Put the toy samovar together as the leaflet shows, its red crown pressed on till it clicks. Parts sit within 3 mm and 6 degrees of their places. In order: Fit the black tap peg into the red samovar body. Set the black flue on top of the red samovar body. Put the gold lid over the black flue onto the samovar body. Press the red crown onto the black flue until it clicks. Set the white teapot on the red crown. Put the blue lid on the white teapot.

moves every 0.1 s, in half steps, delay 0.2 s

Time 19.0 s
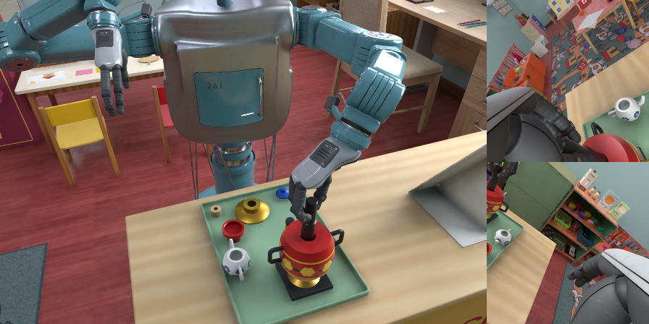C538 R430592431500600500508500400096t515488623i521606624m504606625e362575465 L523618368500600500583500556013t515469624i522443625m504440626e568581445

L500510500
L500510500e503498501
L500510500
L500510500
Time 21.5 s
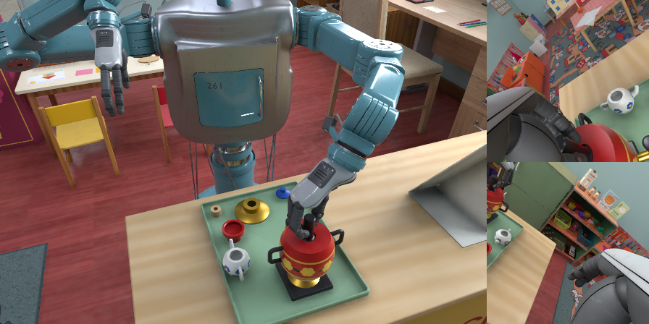C538 R430592431500600500508500400096t515488623i521606624m504606625e362575465 L523628368500600500583500556015t515470624i522442625m504440626e570585445

L500492500t500502500i500497500m500498500
L500482500t500506500i500492500m500493500
L500466500t500510500i500486500m500488500
L497454503t500515500i500483500m500484500
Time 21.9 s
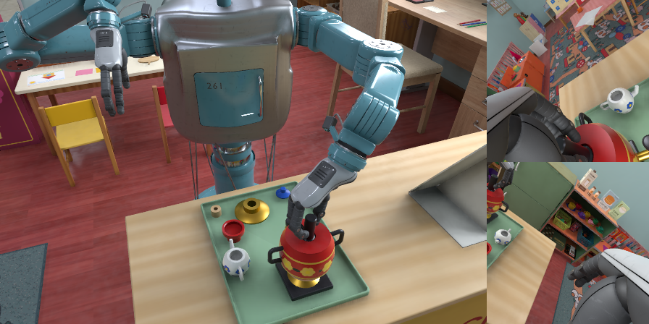C538 R430592431500600500508500400096t515488623i521606624m504606625e362575465 L523627368500600500583500556019t515473624i522440625m504438626e570584445

L487460524500498500500t500515500i500483500m500484500
L474476549500496500500t500509500i499489500e543480518
L466506570500494500500e558488526
L459532583500494500500e557500529
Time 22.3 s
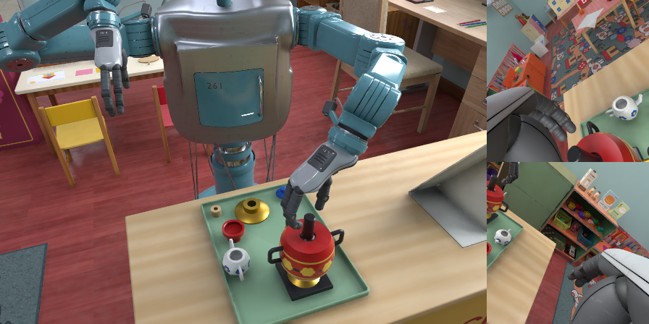C538 R430592431500600500508500400096t515488623i521606624m504606625e362575465 L521619371500600500582500557054t515488624i522420625m504420626e574580447

L456552586501492502500e546508523
L455558584501492502500
L456560582503490501500
L457562579503490501500
